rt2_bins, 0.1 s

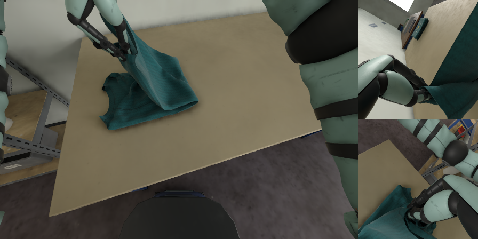R 466 103 231, 8 -20 -98, -26 94 -21, 0, tips 12 33 105, 18 41 105, 4 43 106. L 705 186 232, 27 -18 -95, -21 95 -24, 0, tips 13 -30 105, 18 -42 105, 4 -43 106. Base. Head 0 40. Camera 259 2 360, 49 0 -87, 0 -100 0

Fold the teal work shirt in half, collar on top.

0 128 128 128 128 128 128 255 128 128 128 128 128 128 128 128 128 128 128 128 128 128 128 255 128 128 128 128 128 128 128 128 128 128 128 128 128 128
